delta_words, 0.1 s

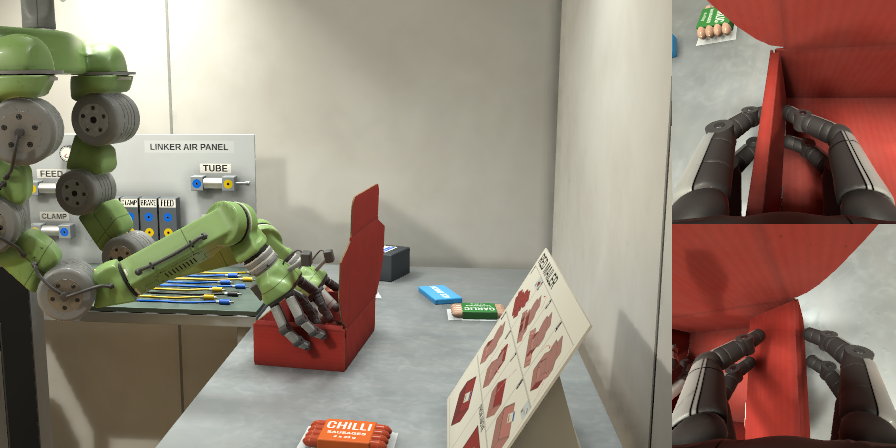R -39 457 1479, 60 80 3, -24 22 -94, 41, tips 18 -28 147, 18 29 147, -18 35 147, -18 -44 147. L 23 506 1709, 74 67 -8, -21 11 -97, 4, tips 19 3 143, 18 -16 145, -18 -15 143, -18 7 139. Base. Camera 531, 0 17 98, 100 1 0

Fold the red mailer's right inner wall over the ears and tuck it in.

R right 1 down 13 near 3 tipnear 8 cw 1 tipright 4 close 10t500505500i500494500m500501499r500497500 L left 4 down 27 tipnear 2 cw 1 close 4t500492496i500519492m500510497r500501502 B500500500
